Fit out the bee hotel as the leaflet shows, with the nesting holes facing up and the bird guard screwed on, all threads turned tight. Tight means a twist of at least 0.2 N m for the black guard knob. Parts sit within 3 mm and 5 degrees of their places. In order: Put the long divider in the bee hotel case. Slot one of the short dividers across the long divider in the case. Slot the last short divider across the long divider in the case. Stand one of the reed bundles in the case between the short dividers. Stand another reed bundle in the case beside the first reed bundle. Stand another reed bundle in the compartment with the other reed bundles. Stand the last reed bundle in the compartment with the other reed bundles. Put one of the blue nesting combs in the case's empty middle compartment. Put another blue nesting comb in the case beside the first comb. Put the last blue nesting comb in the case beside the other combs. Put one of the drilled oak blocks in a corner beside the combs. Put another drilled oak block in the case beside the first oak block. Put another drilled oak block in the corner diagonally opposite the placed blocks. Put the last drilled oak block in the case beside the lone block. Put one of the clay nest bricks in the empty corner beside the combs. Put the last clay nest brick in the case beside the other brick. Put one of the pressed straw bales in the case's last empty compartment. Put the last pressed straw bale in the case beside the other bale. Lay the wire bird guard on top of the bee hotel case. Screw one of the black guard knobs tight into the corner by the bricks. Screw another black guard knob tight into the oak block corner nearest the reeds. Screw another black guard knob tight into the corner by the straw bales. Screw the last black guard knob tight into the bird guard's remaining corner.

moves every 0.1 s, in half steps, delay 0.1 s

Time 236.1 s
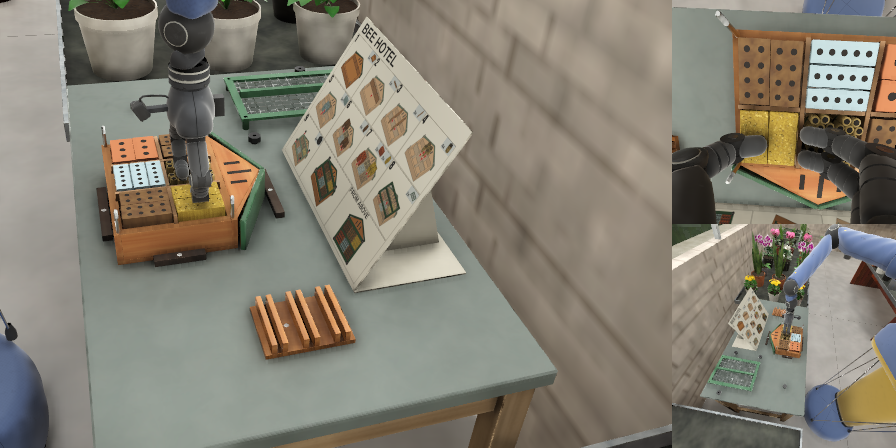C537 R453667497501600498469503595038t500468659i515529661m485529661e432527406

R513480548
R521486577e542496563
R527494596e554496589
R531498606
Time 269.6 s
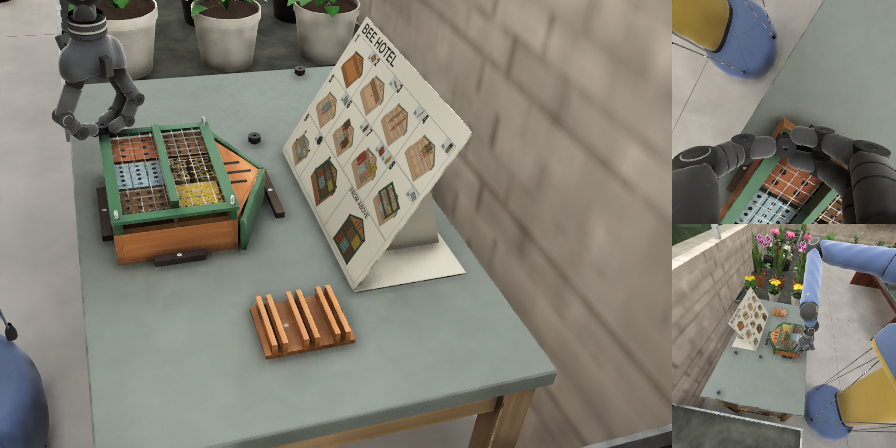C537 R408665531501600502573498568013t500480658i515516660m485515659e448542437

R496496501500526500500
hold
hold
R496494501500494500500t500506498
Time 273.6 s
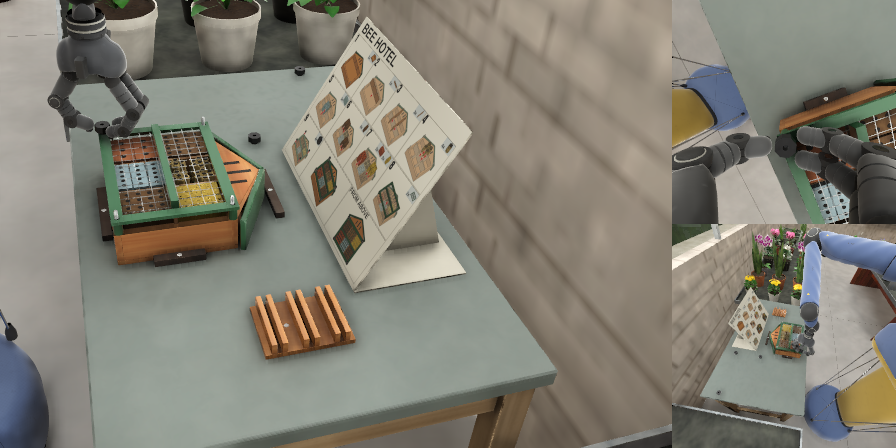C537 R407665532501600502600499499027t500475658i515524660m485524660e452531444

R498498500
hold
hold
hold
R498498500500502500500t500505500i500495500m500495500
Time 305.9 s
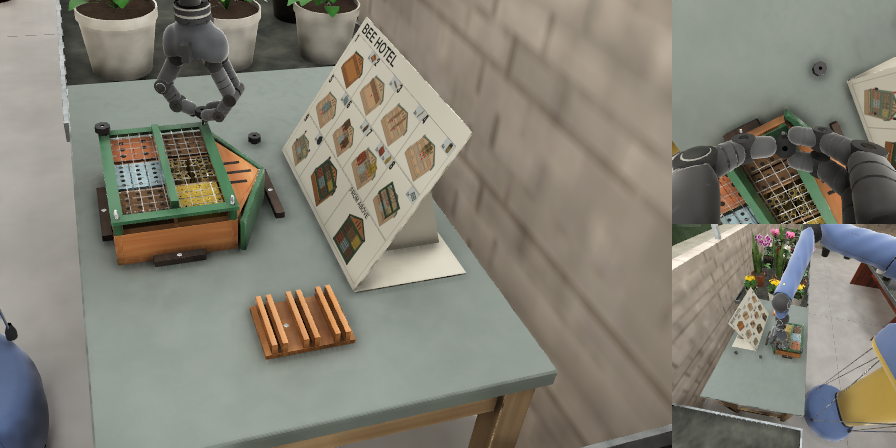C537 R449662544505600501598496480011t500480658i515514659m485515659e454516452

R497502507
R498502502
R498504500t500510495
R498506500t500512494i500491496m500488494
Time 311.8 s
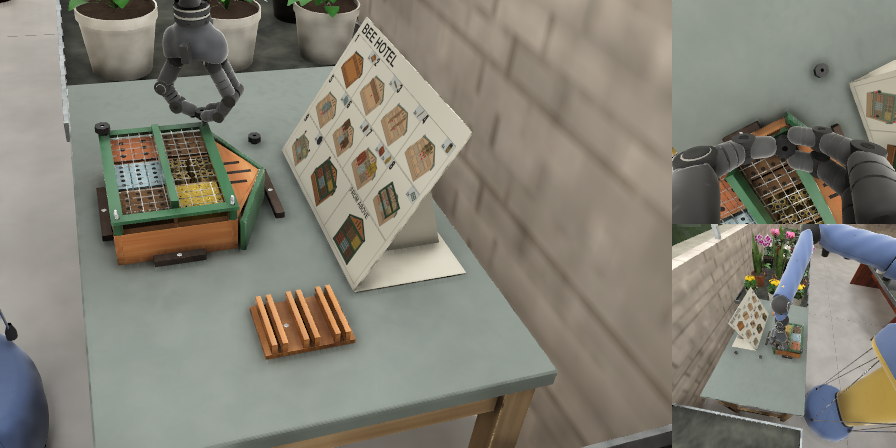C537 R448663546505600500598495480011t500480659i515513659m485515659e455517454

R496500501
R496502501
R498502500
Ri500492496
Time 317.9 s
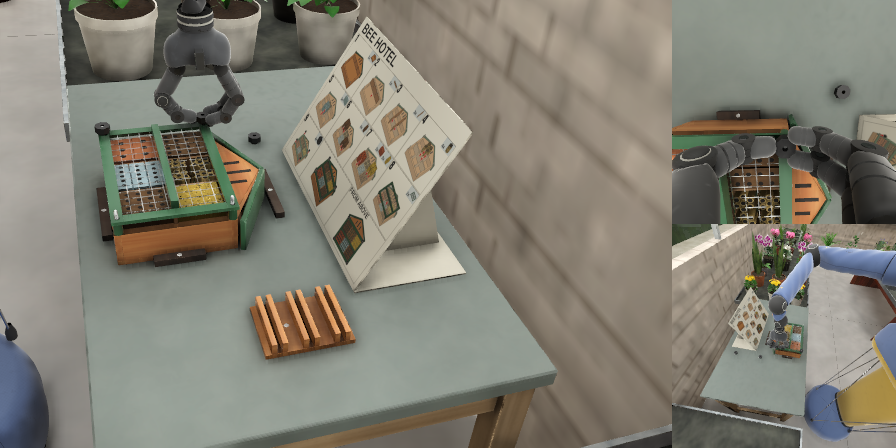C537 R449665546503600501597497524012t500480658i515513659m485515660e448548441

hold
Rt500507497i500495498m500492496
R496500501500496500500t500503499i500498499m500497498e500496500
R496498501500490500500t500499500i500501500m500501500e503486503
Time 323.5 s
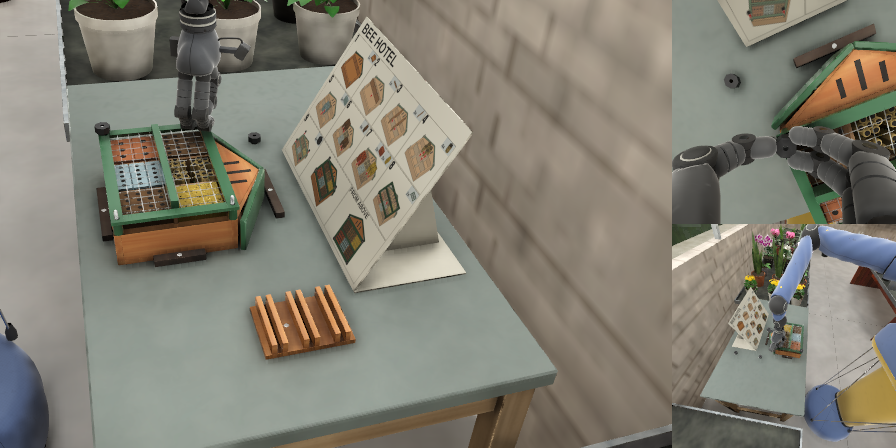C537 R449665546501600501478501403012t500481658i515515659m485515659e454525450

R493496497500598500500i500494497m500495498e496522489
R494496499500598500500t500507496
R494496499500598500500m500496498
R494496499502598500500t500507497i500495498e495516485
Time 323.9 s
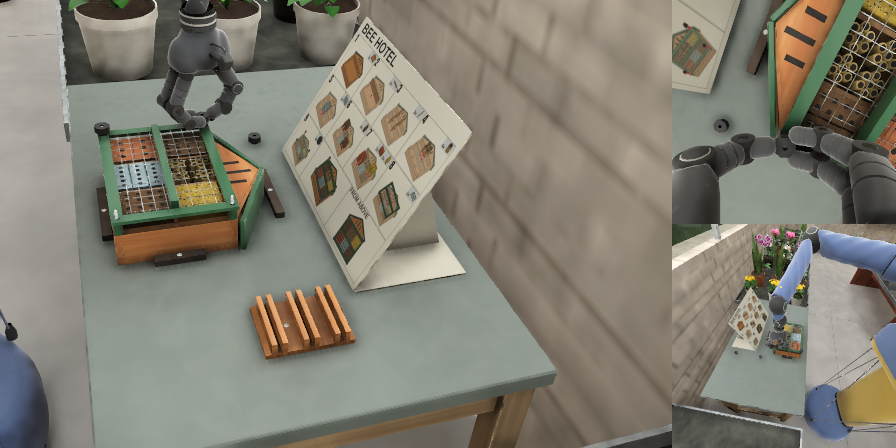C537 R449665546501600501418501443012t500480658i515515660m485515659e453529448

R494498499502598500500
R494496499500598500500i500496498m500497498
R494496499500596500500
R494498499500598500500e496516491
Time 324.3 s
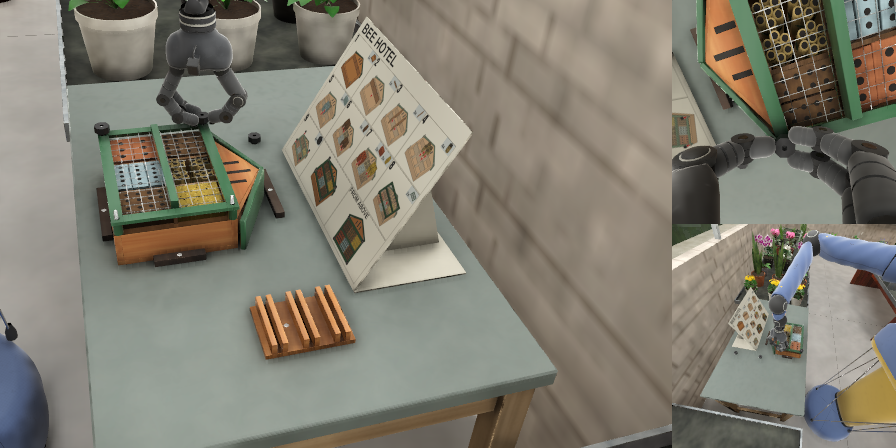C537 R449665545501600501401501513013t500480658i515514660m485515659e452533446

R494498499500598500500
R494498501500600500500
R494498501502598500500e494520491
R494496501502598500500
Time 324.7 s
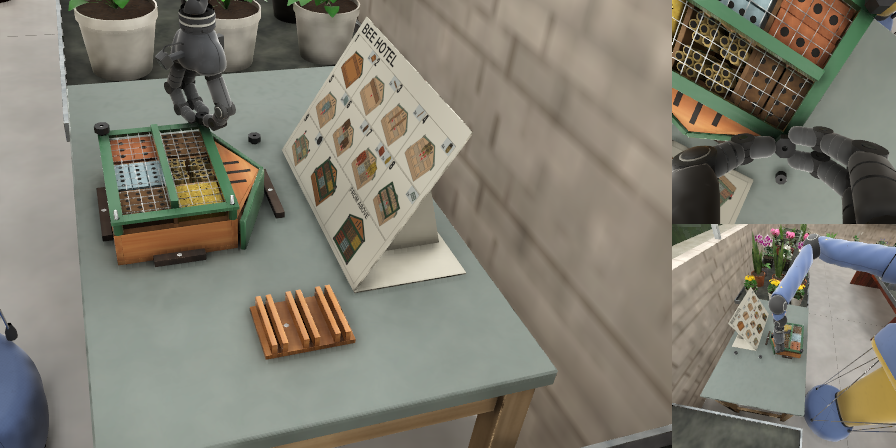C537 R449665545501600501435500576013t500480658i515514660m485515659e451537444

R494496501500598502500e496514489
R494498501500598502500
R494498501500596500500
R494496501500598500500e496512493
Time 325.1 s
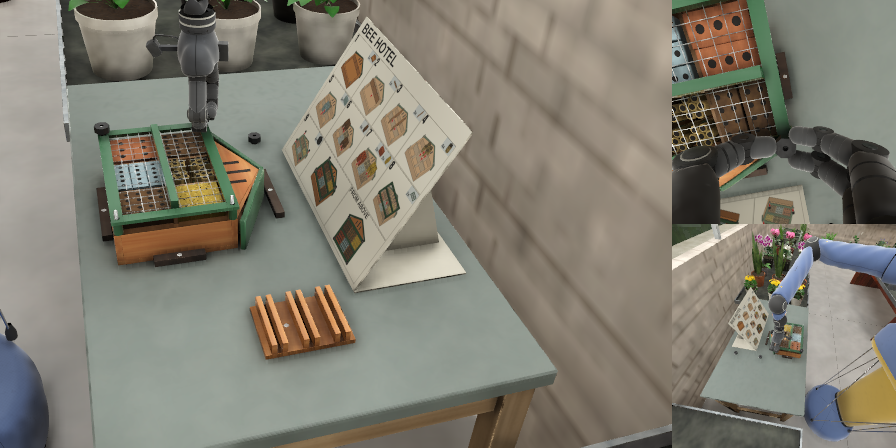C537 R449665545501600501503499600012t500480658i515515660m485516659e450540443

R495496503502596500500
R497496503500594500500
R497496503500596500500e495518497
R497498503500594500500
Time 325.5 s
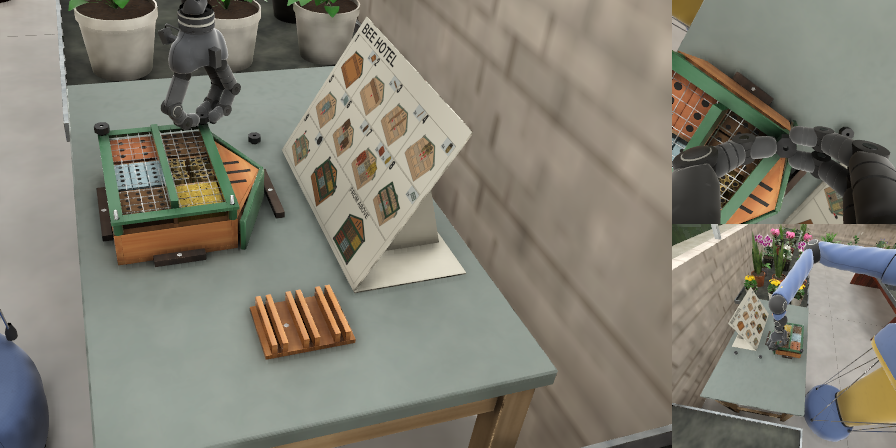C537 R448665545501600501568499573013t500481658i515515660m485516660e450543442

R497496503500594500500e496510493
R496496501500570498500
R498498500500532498500
hold
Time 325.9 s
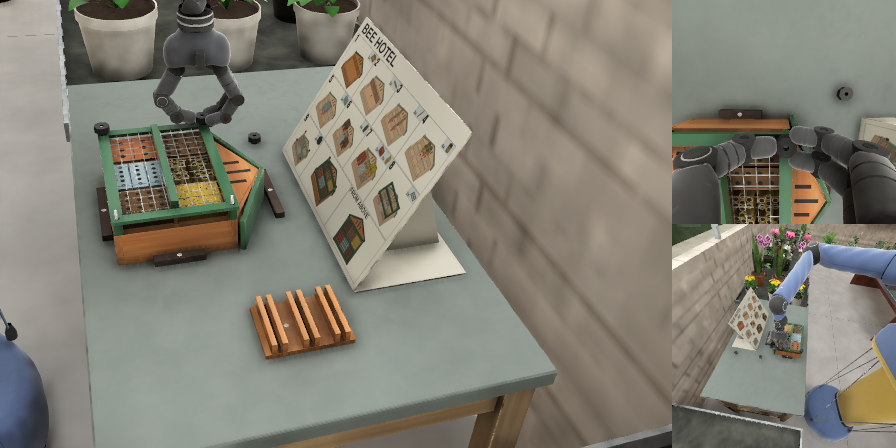C537 R448665545502600501597498525012t500481658i515515660m485516660e449545442

Rt500504498i500496498m500497499
hold
R498496500500498500500t500502499i500498499m500498500
R498494500500494500500t500501500i500499500m500500499
R498494500500480500500t500499500i500502500m500502500
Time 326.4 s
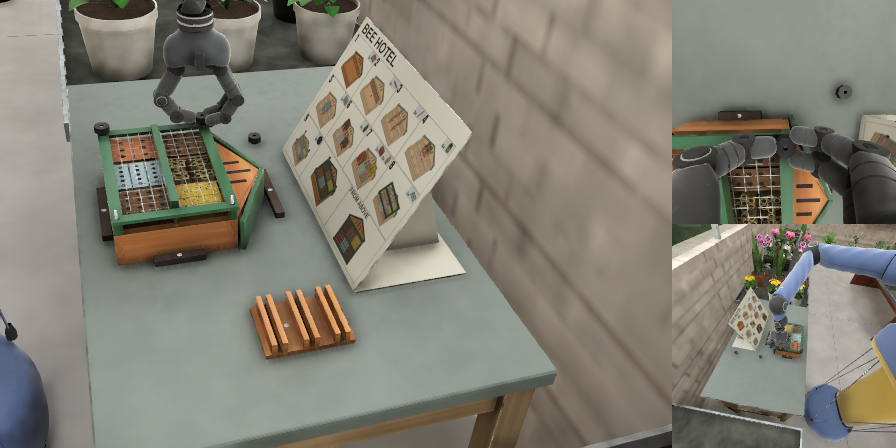C537 R448665545502600501597498524013t500481658i515516660m485516660e449545442

R498496500500462500500t500497500i500503500m500503500
R498496500500440500500t500496500i500504500m500504500
R496496501500420500500t500494500i500507499m500506500e502486500
R496496501500408498500t500496500
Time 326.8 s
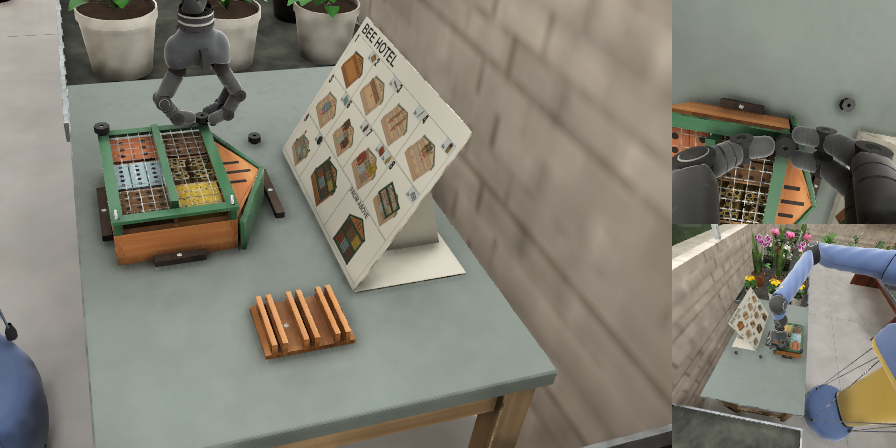C537 R448665545501600501587498550019t500477659i515519661m485519660e449545442

R498496500500404498500t500499500i500503500
R498498498498404500500i500501500e502488502
R498498500498406500500
R498496502500404498500e502484502
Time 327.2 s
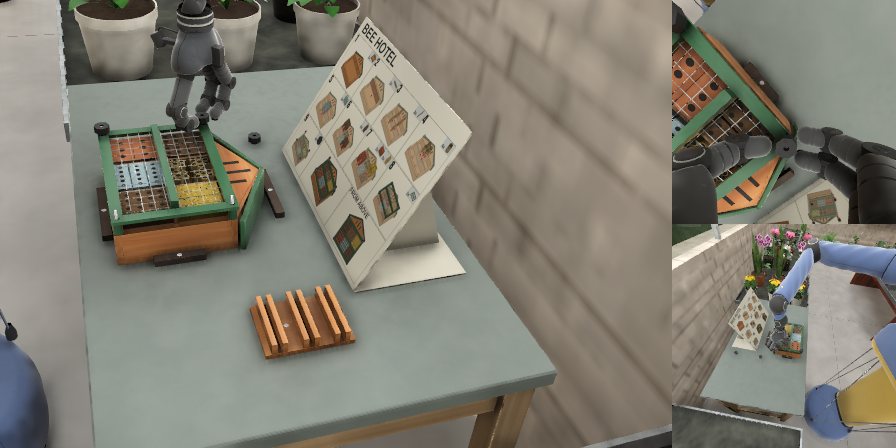C537 R448665545501600501533499594027t500474659i515524660m485524660e450542442

R498496500500404498500
R498496502500404500500
R497498503500404500500e503486503
R498496502500404498500
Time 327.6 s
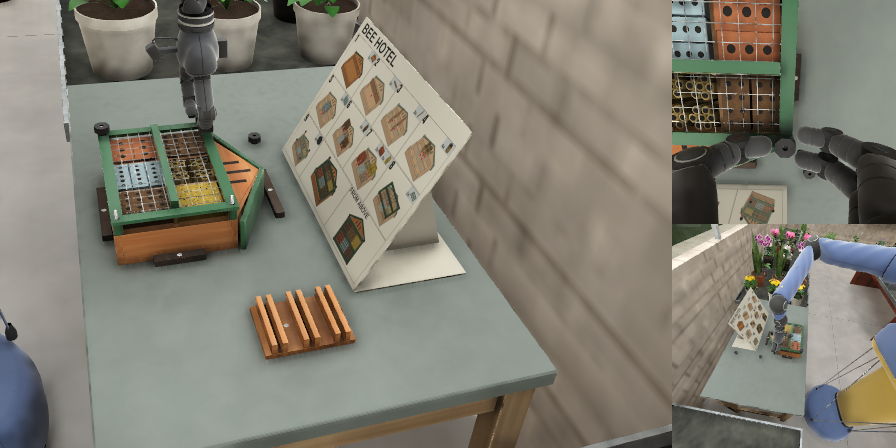C537 R448665545501600501462499593027t500475659i515524660m485524660e451539443

R498496500498404498500
R498496500498404498500e504486507
R498496502500406500500
R497498503500404500500
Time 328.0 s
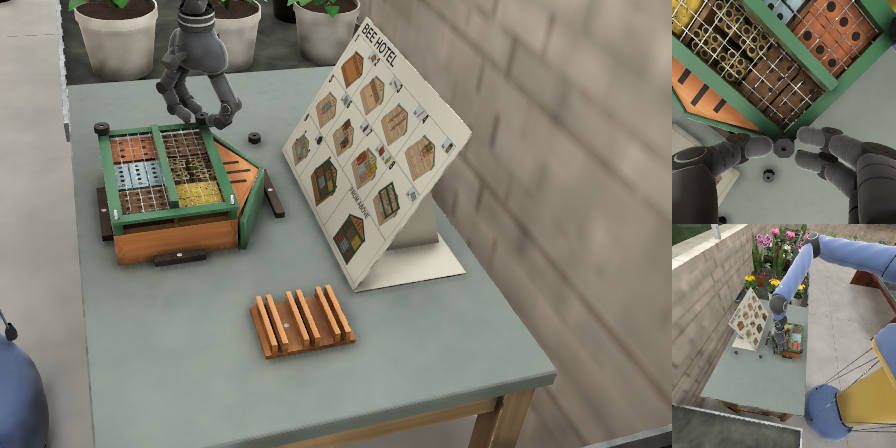C537 R449665545501600501411501545027t500475659i515524660m485524660e452535445

R496498501500404498500e503482505
R498496500500404498500
R498496502500404500500
R497496503498404500500
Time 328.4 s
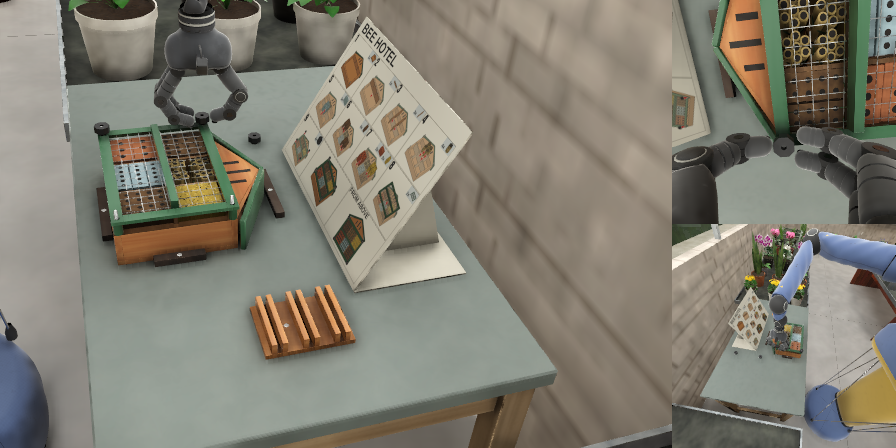C537 R449665545501600501403501475027t500475659i515524660m485524660e452531447

R497496503498404498500e504484511
R496498501500404498500
R496498501500404498500e503482503
R496496501500404498500
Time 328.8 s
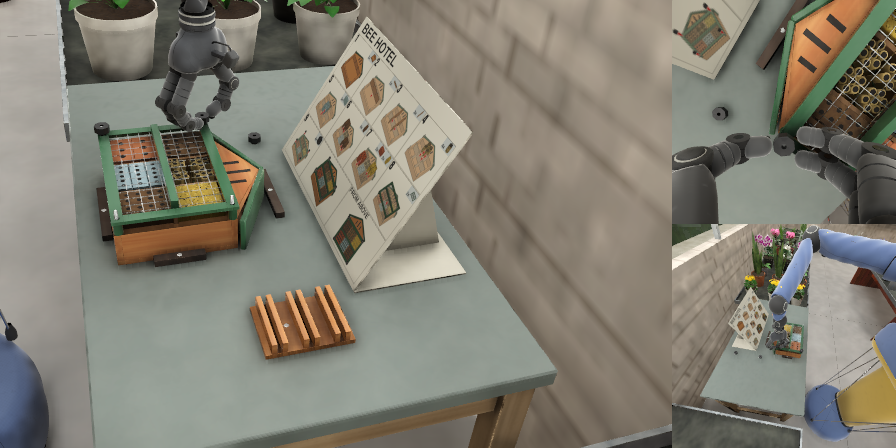C537 R448665546501600501444501417027t500475659i515524660m485524660e453528449

R498494502500404500500
R496496501498404500500e504480509
R496498501498404498500
R496498501500406498500
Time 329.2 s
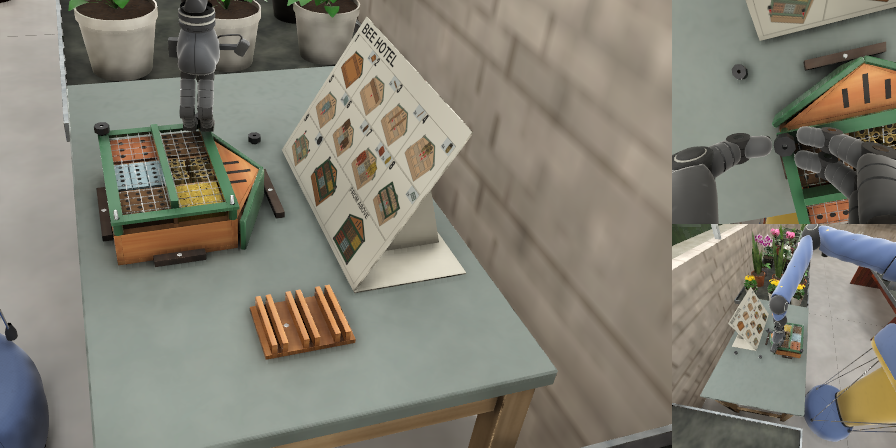C537 R448665545501600501514500401027t500475659i515524660m485524660e454524451

R496496501500404500500e502482508
R496496499500404500500
R496496501500402498500
R498496500500404498500e502478510
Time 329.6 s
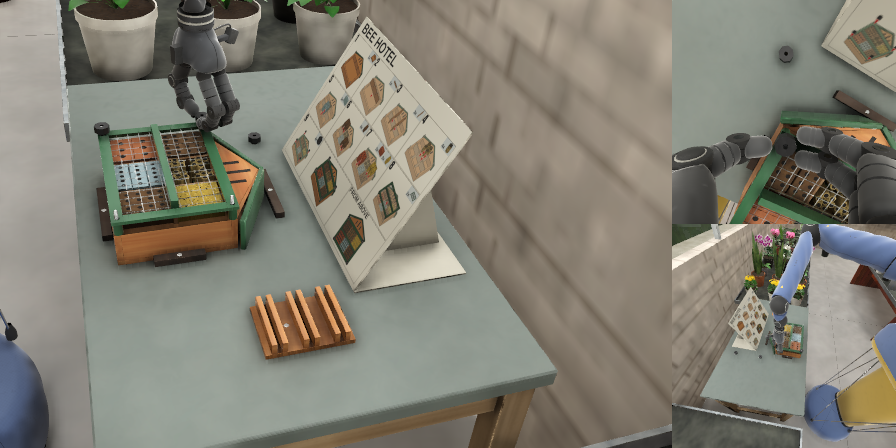C537 R448665545501600501575499434027t500475659i515524660m485524660e455519453

R498496500498424500500
R498498502500460500500
hold
R498496498500500500500
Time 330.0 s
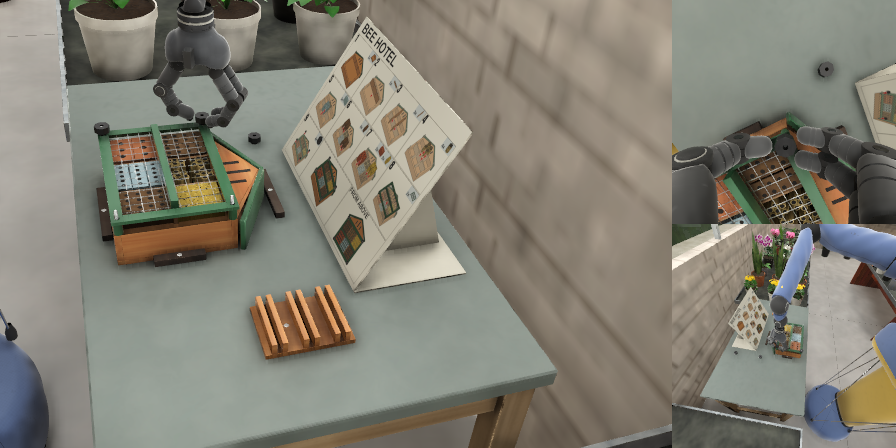C537 R448665545502600501598499482027t500475659i515524660m485524660e455516456

hold
Rt500505500i500495500m500495500
R497498503500504500500
R497500503500510500500t500505500i500495500m500495500
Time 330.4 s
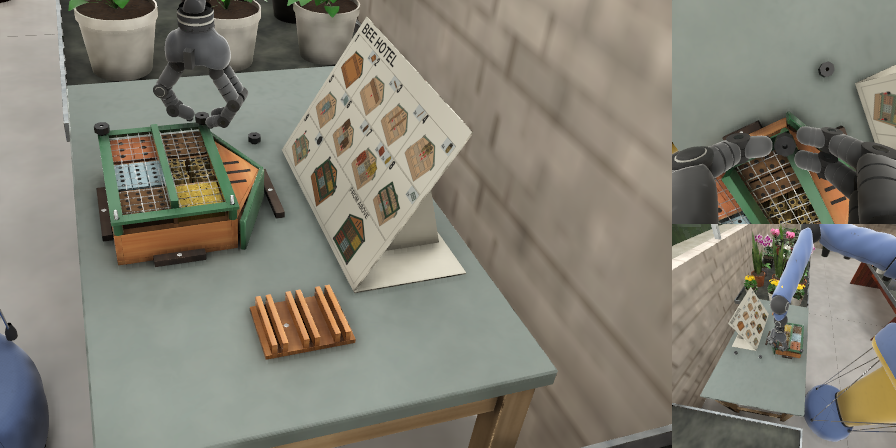C537 R448665545501600501598499482025t500476659i515523660m485523660e455515455

R498500500500518500500t500498500i500495500m500495500
R498498500500538500500i500495500m500495500
R498498500500568500500t500504497i500497498m500497498
R497498503500590500500t500511495i500493496m500493496
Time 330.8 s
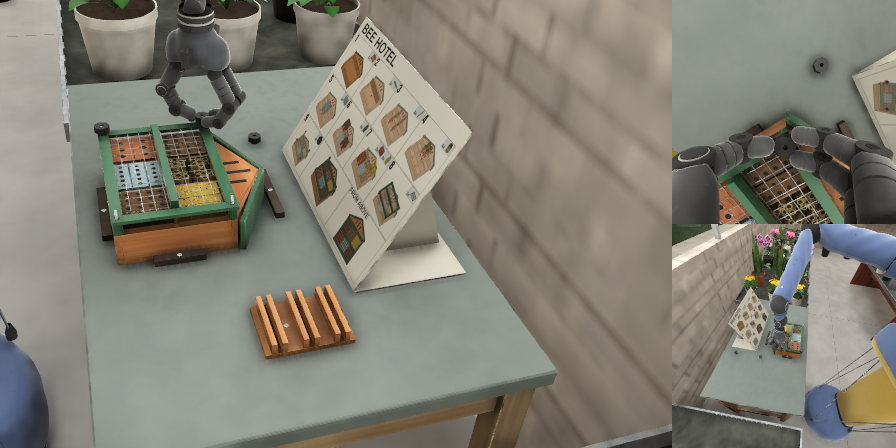C537 R448665545501600501594499467018t500477659i515517660m485517660e455517455

R496498501500598500500t500515492i500491494m500490494
R498496500500598500500t500512494m500491495e498518490
R498496500500598500500t500512494i500490495m500490495
R498496500502598500500i500491496m500491496
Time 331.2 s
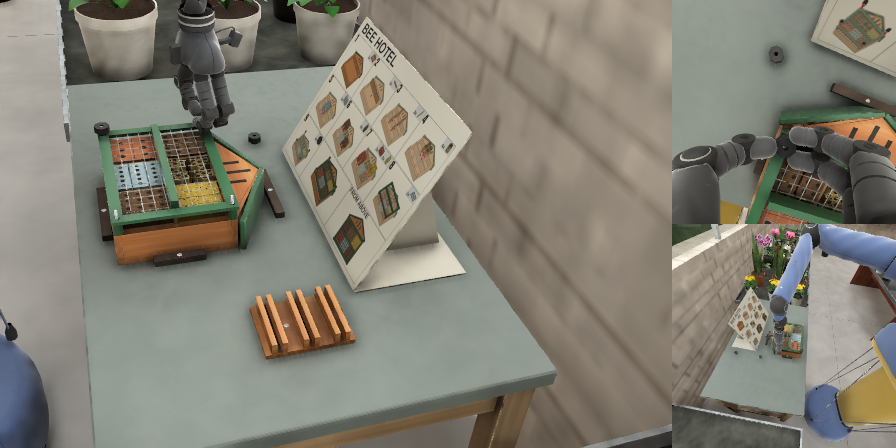C537 R448665546501600500551500414012t500481657i515515658m485515659e454522453

R498496498502596500500t500510496i500492497m500492497e495518487
R498496498500598500500
R498496498500598500500t500509496i500493497m500493497
R498496498502598500500i500494497
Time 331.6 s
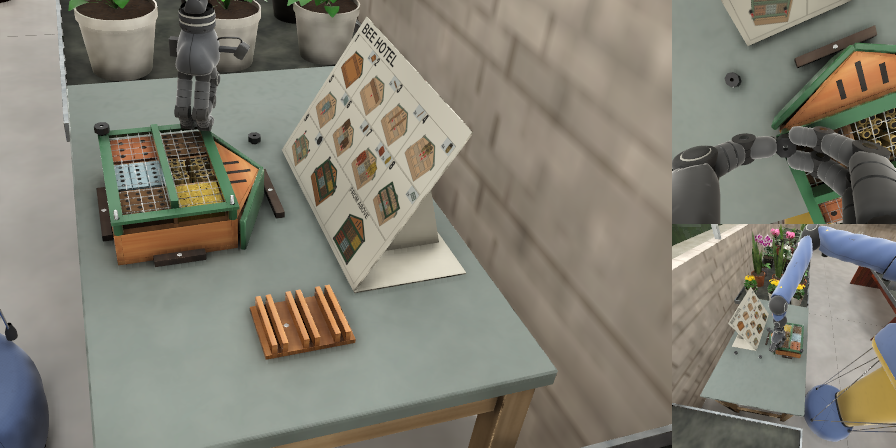C537 R449665546501600500480501402012t500481658i515515659m485515659e454526451

R496498499502598502500t500508496m500494497e495516485
R496498499500598502500
R496496499500598500500t500507497i500495498m500495498
R496498499500596500500
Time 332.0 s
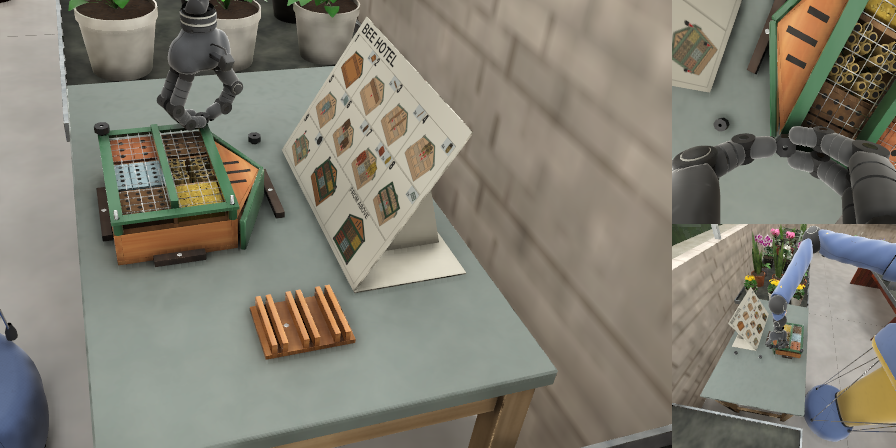C537 R449665546501600501419501442012t500480658i515515659m485515659e453529448

R496498499500598500500e495520487
R496498499500598500500
R496498499500598500500i500496498e496516489
R496498499502598500500
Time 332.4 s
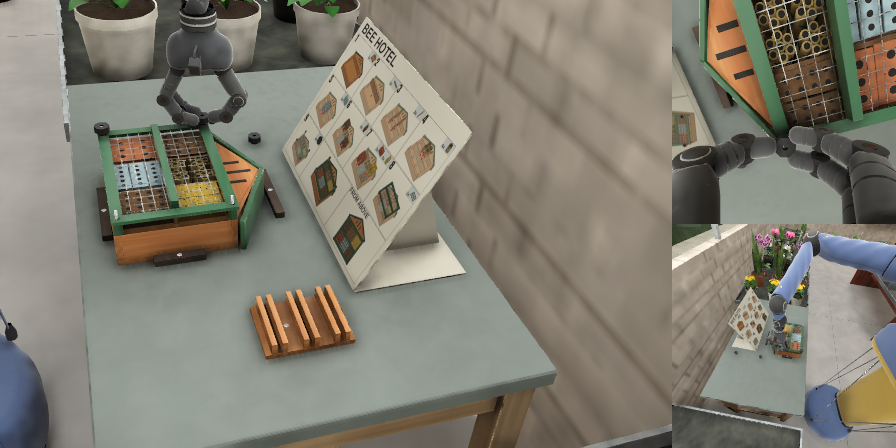C537 R449665545501600501401501510012t500480658i515515659m485515660e452534446

R494498499502598500500
R494498499500598502500t500506497e496514489
R494498499500598502500
R494498501500598500500
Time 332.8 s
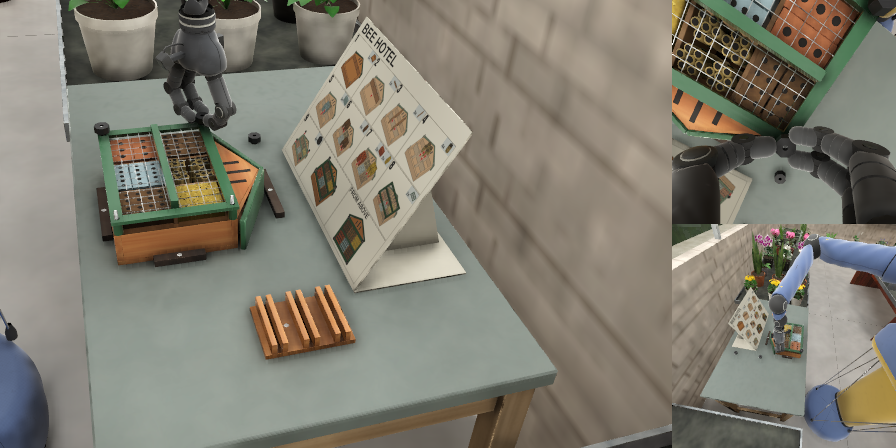C537 R449665545501600501433500575012t500480658i515515659m485516660e451537444

R494498499500598500500e494520493
R494496501500596500500
R494498501500596500500e496514493
R496498501502594500500
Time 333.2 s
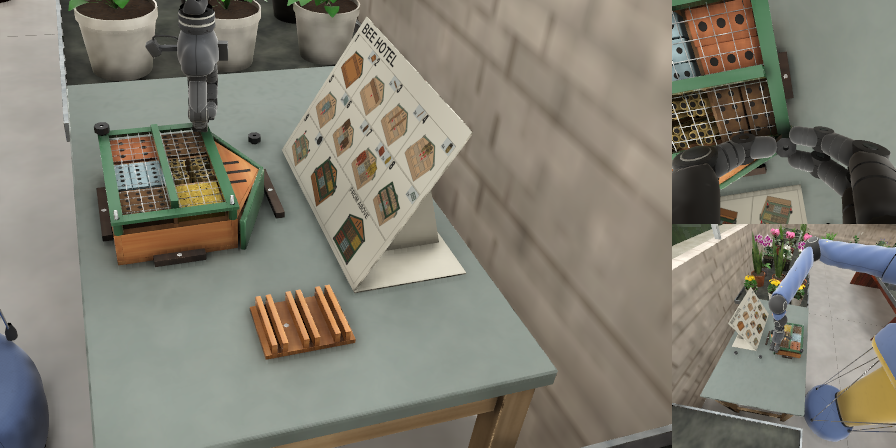C537 R449665545501600501500499600013t500480658i515515660m485516660e450541443

R496496501502594500500
R496496501500596500500e497512495
R496498501500594500500
R496498501500592500500
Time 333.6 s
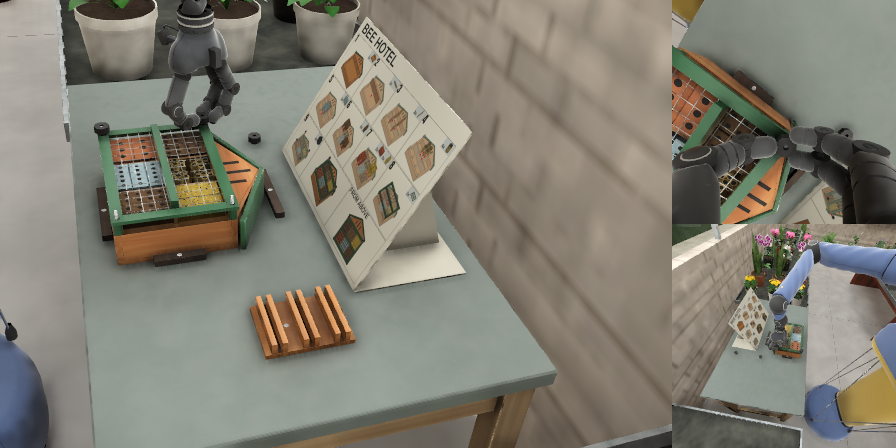C537 R448665545502600501566498575013t500481658i515515660m485516660e449544442

R496496501500588500500e497510495
R496498501500560500500
hold
hold
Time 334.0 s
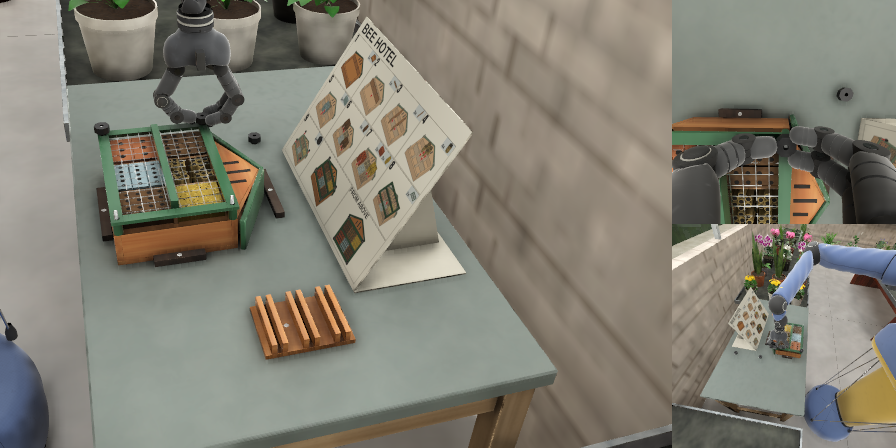C537 R448665545502600501597498525012t500481658i515515660m485516660e449546442

R498496498502500500500
hold
hold
R496496501500496500500i500496498m500496497
